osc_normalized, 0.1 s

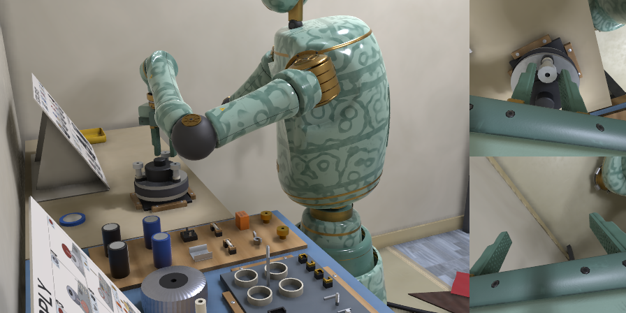R 34 -523 752, -2 -1 -100, 0 100 -1, 110. L 457 144 928, 0 0 -100, -96 29 0, 33. Base. Camera 269 1375 1328, 1 -95 -32, -100 0 -3

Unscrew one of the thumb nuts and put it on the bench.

[0.000, 0.000, 0.000, 0.000, 0.000, 0.000, -1.00, 0.003, -0.001, -0.003, 0.000, 0.000, 0.007, 1.00, 0.000, 0.000, 0.000]
